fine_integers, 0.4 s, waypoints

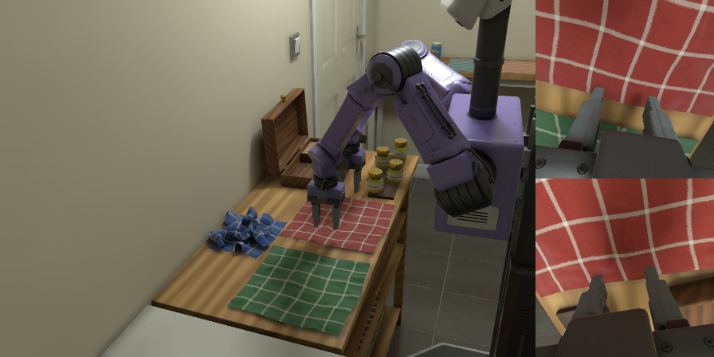R 413 -148 864, 0 1 -100, 100 -7 0, 45. L 421 75 861, 0 0 -100, -100 2 0, 46. Base. Camera 63 1287 1642, 36 -82 -45, -93 -37 -7
41299,-14816,86359,-22919,-21386,-81,4459,42056,7524,86122,-22006,22372,39,4597,0,0,0

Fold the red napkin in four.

41034,-14519,85525,-22675,-21721,27,4459,41996,7025,85409,-21687,22678,-28,4597,-15,0,1
